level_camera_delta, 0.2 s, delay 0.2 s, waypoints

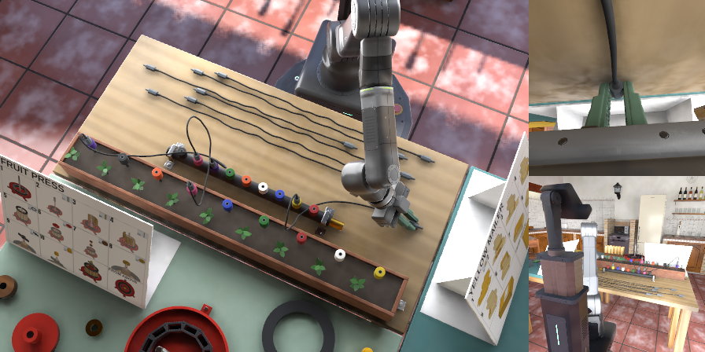R 331 1502 480, 64 70 -30, 42 0 91, 14. Base. Camera 1519, -3 92 38, 100 3 0

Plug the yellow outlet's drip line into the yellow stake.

R500490500499495511486 B500500500
